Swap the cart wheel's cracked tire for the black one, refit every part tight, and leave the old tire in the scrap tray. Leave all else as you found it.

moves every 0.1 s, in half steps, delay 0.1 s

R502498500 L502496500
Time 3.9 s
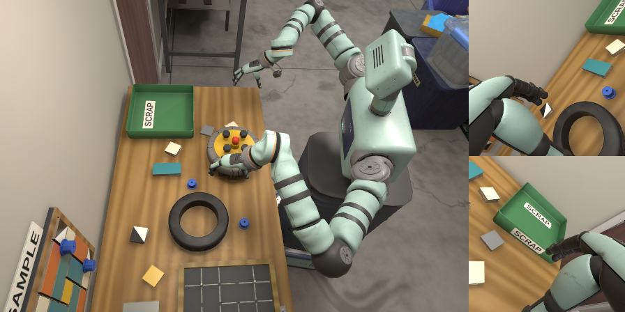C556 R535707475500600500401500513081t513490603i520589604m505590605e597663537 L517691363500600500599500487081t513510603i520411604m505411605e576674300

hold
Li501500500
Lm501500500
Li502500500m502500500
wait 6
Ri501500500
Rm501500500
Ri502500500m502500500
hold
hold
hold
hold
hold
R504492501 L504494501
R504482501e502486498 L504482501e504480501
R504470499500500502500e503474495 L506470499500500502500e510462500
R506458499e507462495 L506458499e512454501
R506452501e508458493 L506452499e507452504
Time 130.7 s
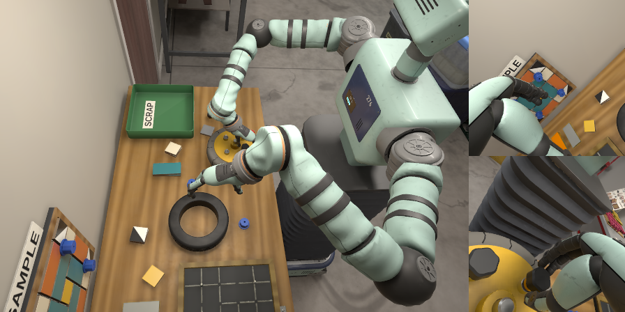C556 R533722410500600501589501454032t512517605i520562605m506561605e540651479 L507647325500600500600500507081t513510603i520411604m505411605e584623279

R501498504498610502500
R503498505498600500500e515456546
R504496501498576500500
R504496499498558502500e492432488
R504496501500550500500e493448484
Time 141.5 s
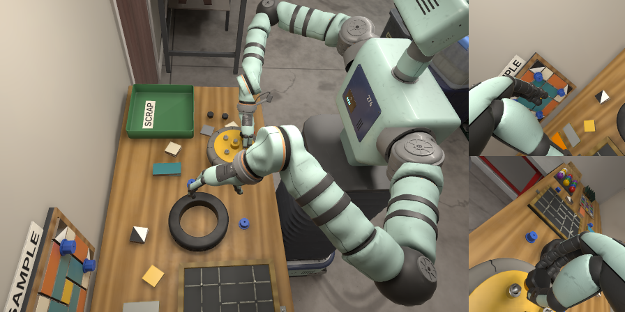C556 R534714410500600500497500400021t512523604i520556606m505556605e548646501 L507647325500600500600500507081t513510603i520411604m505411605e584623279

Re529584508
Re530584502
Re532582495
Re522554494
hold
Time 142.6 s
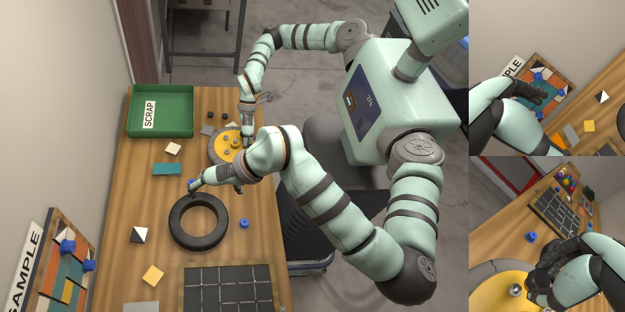C556 R534713411500600500495500400021t512523604i520556606m505556605e557670503 L507647325500600500600500507081t513510603i520411604m505411605e584623279

R516474561500526500500
R521494584500534502500
R524516599500538500500
R525532604500540500500
R524542599500540500500e597492562
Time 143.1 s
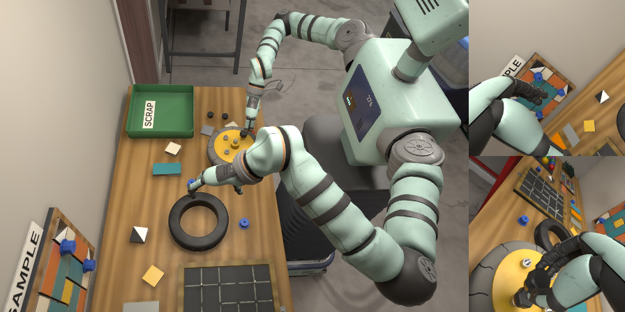C556 R538711429500600500469500405021t513522604i520556606m505556605e570664519 L507647325500600500600500507081t513510603i520411604m505411605e584623279

R521550592500540500500
R520558588500540500500
R519564584502538500500
R517568581502538500500
R515576573502540500500
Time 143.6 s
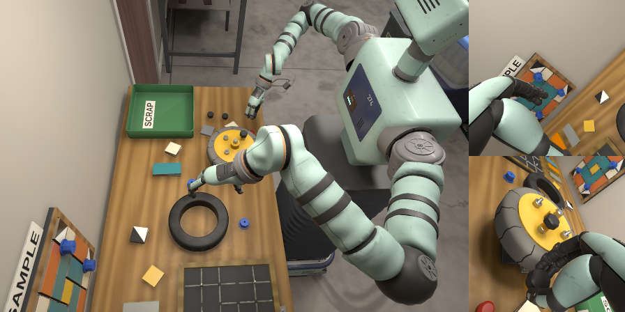C556 R543726454500600499435499424021t513522604i520556606m505556605e596662532 L507647325500600500600500507081t513510603i520411604m505411605e584623279

R514582560502540500500
R508578539500534500500
R502568517500528500500
R500552502502518500500
R499536496502508500500
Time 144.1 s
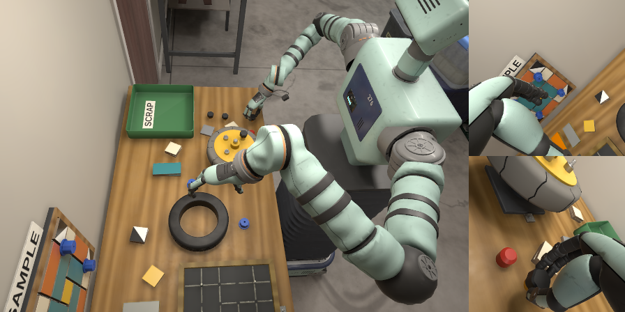C556 R545747468500600499414500449021t513522604i520556606m505556605e611674530 L507646326500600500600500507081t513510603i520411604m505411605e584623279

R501528496
R502522498t500510498i499494499m500496499
R502510500t500503499i500498499m500499499
R500500500500498502500t500499500i500501500m500501500
Rt500499500
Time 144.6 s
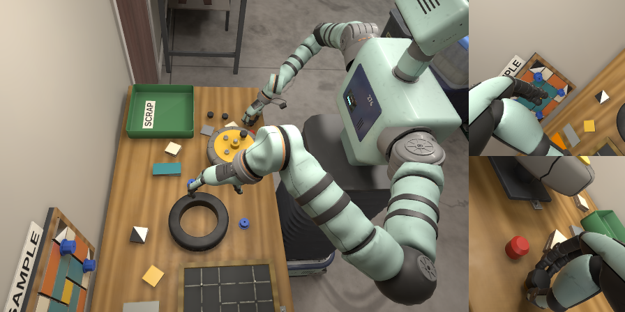C556 R545755468500600500412500453022t513521604i520556606m505556605e613681527 L507647325500600500600500507081t513510603i520411604m505411605e584623279

Rt500499500i500502500m500502500
R502498498t500498500i500503500m500503500
Rt500495500i500507500m500506500
hold
Ri500503500
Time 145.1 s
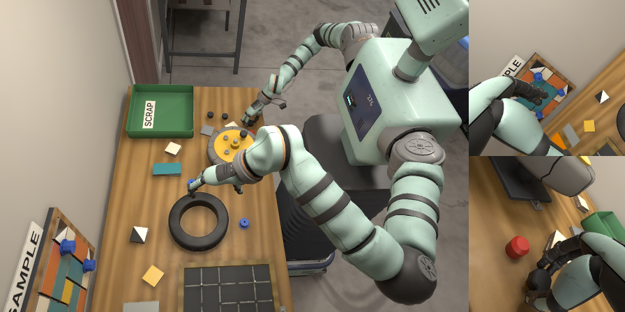C556 R545755468500600500412500452032t512517604i521562606m505561605e613681527 L507647325500600500600500507081t513510603i520411604m505411605e584623279

hold
R502496500
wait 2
R502484498
R502470498t500502500i499498500
R500462498500504500500m500499500
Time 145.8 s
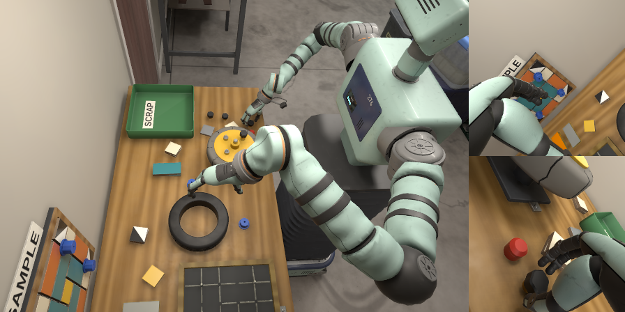C556 R545753468500600500412500452036t512515604i521564606m505563605e613680527 L507647325500600500600500507081t513510603i520411604m505411605e584623279

R501458494500510500500t500501500
R498444481500520500500
R491430465500528500500
R486426452500532500500
R484428441500536500500
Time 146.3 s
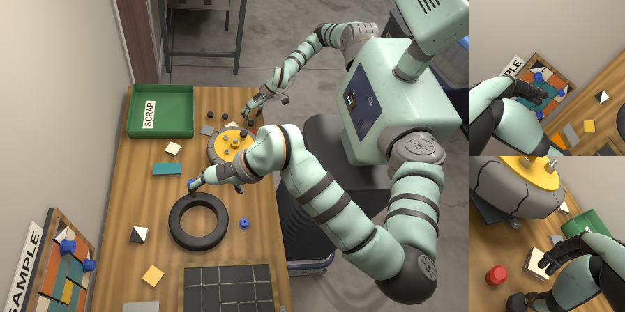C556 R543739462500600500405500468033t513516604i520562606m505562605e613681527 L507647326500600500600500507081t513510603i520411604m505411605e584623279

R483434435502536500500
R482438431502536500500
R479442426500536500500
R479446426502536500500
R480452424502536500500
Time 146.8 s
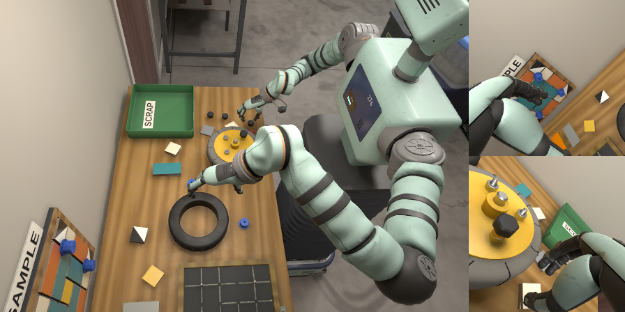C556 R538722443500600499400500502033t513516604i520562606m505562605e601702505 L507647325500600500600500507081t513510603i520411604m505411605e584623279

R480462424502534500500
R485480437502528500500
R491498457502520500500
R496514481502510502500
R500526498e493496523
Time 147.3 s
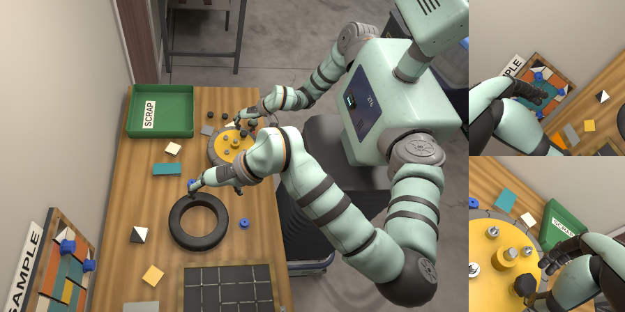C556 R533716426500600500404500528033t513516604i520562606m505562605e594714469 L507647325500600500600500507081t513510603i520411604m505411605e584623279

R503528505e493496531
R503524505t500502500i500496500m500497500e497496524
R502512502t500505500i500494500m500495500e497496514
Ri500494500m500495500e496496507
Rt500504500i500494500m500495500
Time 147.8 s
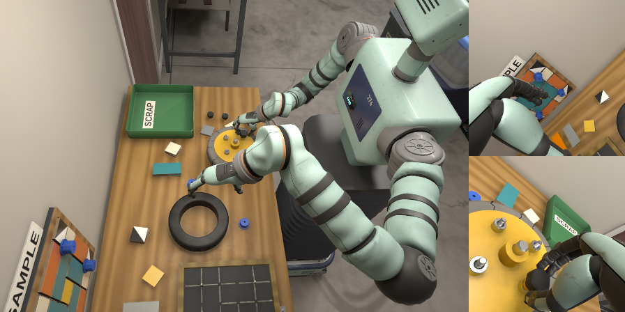C556 R533722426499600501404499528027t513519604i520558606m505559605e593713475 L507647325500600500600500507081t513510603i520411604m505411605e584623279

Rt500504500i500499499m500495500
Rt500501500i500497499m500499500
Rt501507498i500494498m500496498
R503498503500492500500t501513496i499491498m500494497
R502498500500452500500m500493497
R502496502498412500500t501513497i498491498
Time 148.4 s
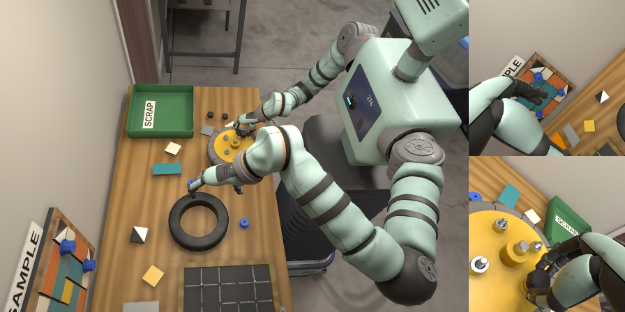C556 R533722426500600501403499526022t513522604i520556605m505557605e593712476 L507647325500600500600500507081t513510603i520411604m505411605e584623279

R501496504498394498500t502515496i499491498m500492497
R501498504498390498500t502517495i499490497m500491497
R502498502498390498500
R502496502498390500500
R502496502498390500500i498490497e460430534
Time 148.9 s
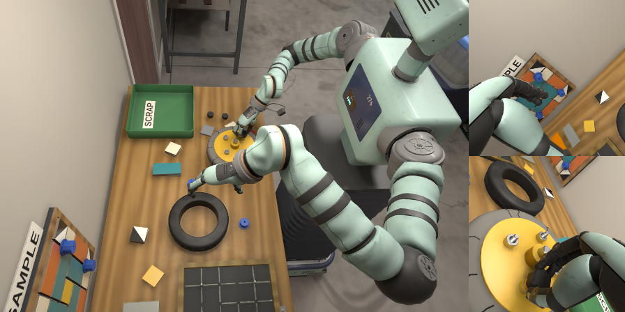C556 R533722426500600501423501436020t513522604i521555605m505556605e579689509 L507647325500600500600500507081t513510603i520411604m505411605e584623279

R500496502498392500500
R500496500498392500500
R498496500498392500500e444478463
R498496500498390500500
R500496498500388500500
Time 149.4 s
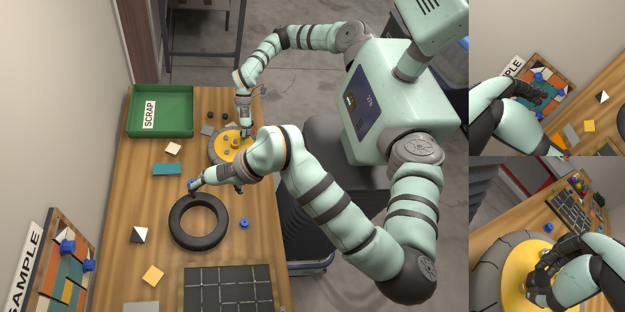C556 R533722427500600500516500401021t514522604i521555605m505556605e567676510 L507647325500600500600500507081t513510603i520411604m505411605e584623279

R500496498500390500500
R500496498500390498500
R500496498500388500500
R501496496500390500500
R503496497502390500500
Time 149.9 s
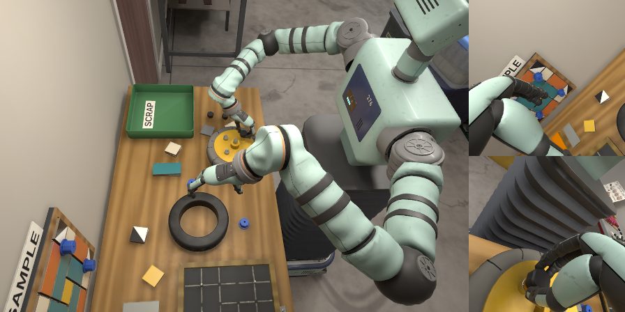C556 R533722427500600499594499465021t514522604i521555606m505556605e550670491 L507647325500600500600500507081t513510603i520411604m505411605e584623279

R503496497502392502500
R503496497500402500500t498518494m500493497
R503496497500418500500t499513496i498492498m500495498e477462456
R503496497500452500500t499505499i499497499m500498499
Rt500499500i500501500m499500500
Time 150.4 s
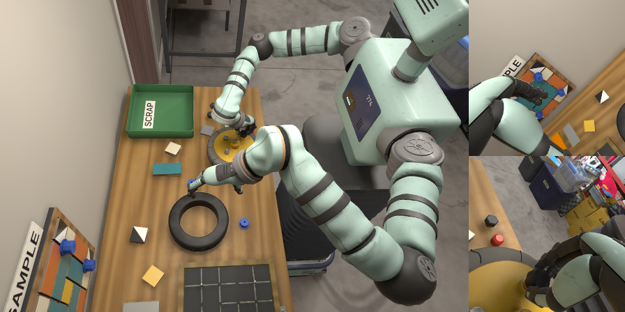C556 R532722426501600500584500555021t515523604i521556606m505556605e542662475 L507647325500600500600500507081t513510603i520411604m505411605e584623279

R502496498t500498500m500501500
R502496498500506500500t500498500i500501500m500501500
R502496498500544502500t500498500i500502500m500502500
R502498500500586502500t500496500i500503500m500504500
R501498504500606500500t500497500i500503499m500503500
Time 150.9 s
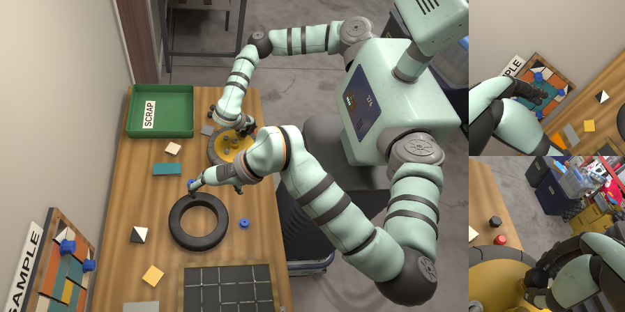C556 R533722426500600500588500548026t515520604i521559606m505558605e542661476 L507647325500600500600500507081t513510603i520411604m505411605e584623279

R501498504500608500500
R501498504500608500500t499499500i499502500
R501498504498610500500t498500500i499501500
R501498504498610500500t498500500i499500500
R503498503500608500500
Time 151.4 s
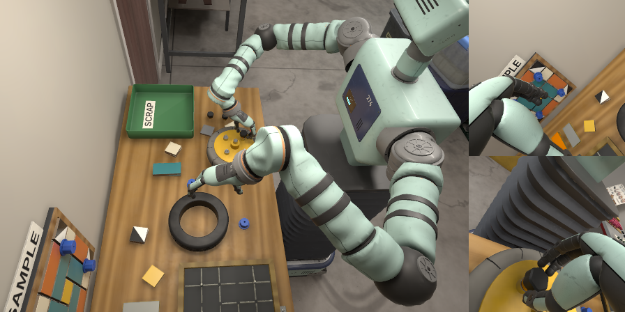C556 R532722426500600500586500449032t514517604i520562605m505561605e550665495 L507647325500600500600500507081t513510603i520411604m505411605e584623279

R503498503500608500500
R502498502500608502500m501501500
R504498501500608502500
R506498501500608502500e543508538
R506500499498608502500
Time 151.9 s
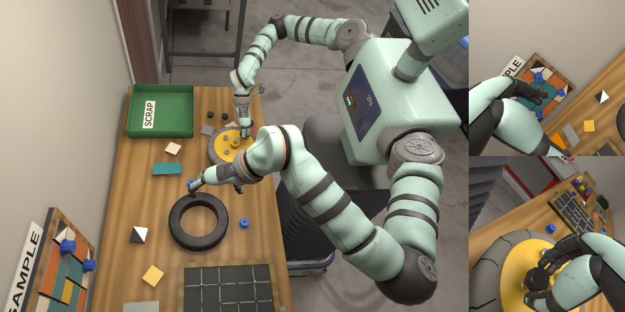C556 R532722427500600501499501400032t513517604i520562605m505562605e563665513 L507647325500600500600500507081t513510603i520411604m505411605e584623279

R505498497498608502500
R502496498500610502500
R502496500501612504500
R502496498501612504500
R500496498502610502500t500502500i500498500m500497500
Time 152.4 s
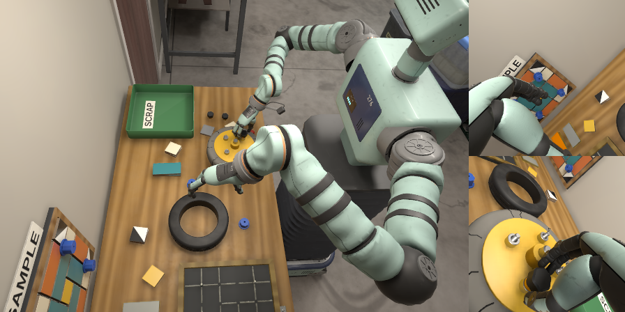C556 R533722427501600500413501450032t513517604i520562605m506562605e572681511 L507647325500600500600500507081t513510603i520411604m505411605e584623279

R502496498502610502500t500505500i500495500m500495500e537614377
R502494498503602503500m500495500
R504496499503562503500t500504500i500495500m500495500
Rt500499500i500495500m500499500
Rt500503500i500498500m500497499
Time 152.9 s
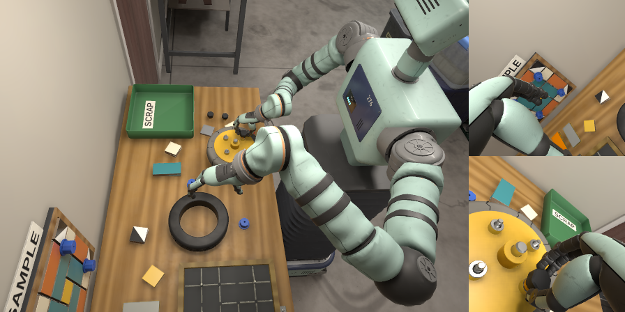C556 R533722426501600499407501537024t513521604i520558605m506558606e582707482 L507647325500600500600500507081t513510603i520411604m505411605e584623279

R502498502502492502500t501510498i499495499m499493498
R502496500500454500500t501517495i499492497m499490496
R502496502500414500500t501515496i499493498m499492497
R501498504500394500500t501515495i499493497m500491496
R501496504500390498500t501516495i499493498
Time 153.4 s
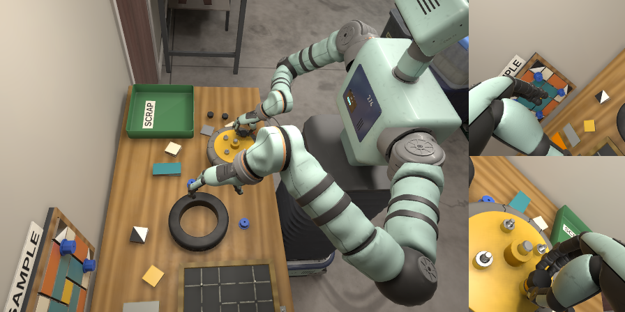C556 R533722426500600500400500505021t513523604i520556605m505557605e574695496 L507647325500600500600500507081t513510603i520411604m505411605e584623279

R502496502500390498500
R502498502498388500500t499516495
R502496502498388500500
R500496502498390500500
R498496502498392500500
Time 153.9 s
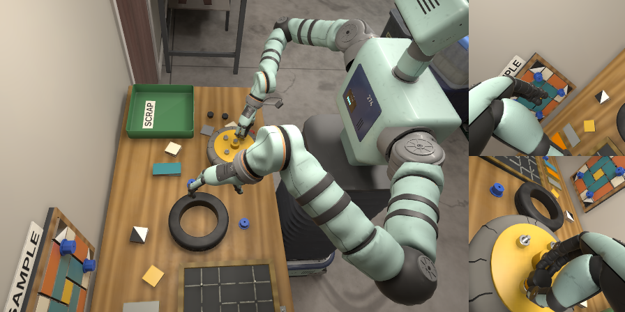C556 R533722427500600501447501416021t513523604i520556605m505557605e568669515 L507647325500600500600500507081t513510603i520411604m505411605e584623279

R498496500498392500500
R498496498498390500500e457502454
R498496498498388500500
R498496498498388500500
R501496496500388498500
